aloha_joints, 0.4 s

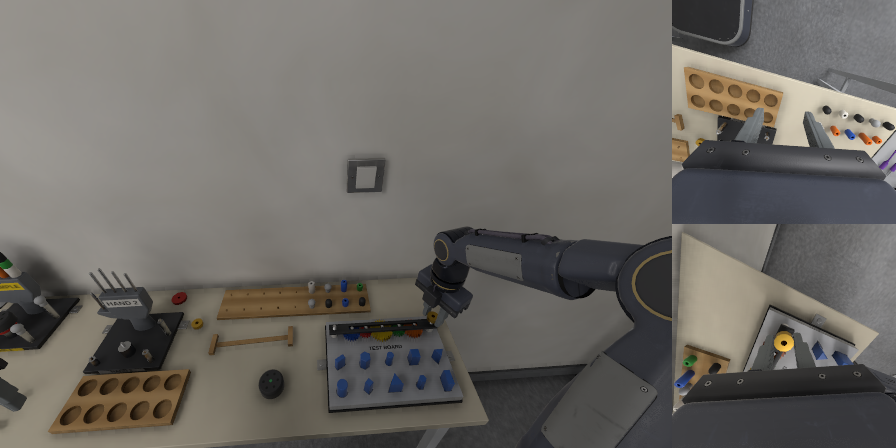R joints 13 20 11 105 -28 58 -106, 430 -280 82, -1 0 -100, -88 -48 1, 27. L joints 55 4 8 94 -15 68 -34, 286 534 152, 0 0 -100, -15 99 0, 57. Torso joints 410. Base. Camera 58 -8 658, 79 -8 -60, -9 -100 0
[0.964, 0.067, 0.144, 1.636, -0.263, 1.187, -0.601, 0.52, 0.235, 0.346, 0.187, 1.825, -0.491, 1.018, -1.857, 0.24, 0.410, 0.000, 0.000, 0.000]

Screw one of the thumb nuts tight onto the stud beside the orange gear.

[0.964, 0.067, 0.144, 1.636, -0.263, 1.187, -0.601, 0.52, 0.239, 0.358, 0.182, 1.835, -0.499, 0.997, -1.851, 0.00, 0.410, 0.000, 0.000, 0.000]
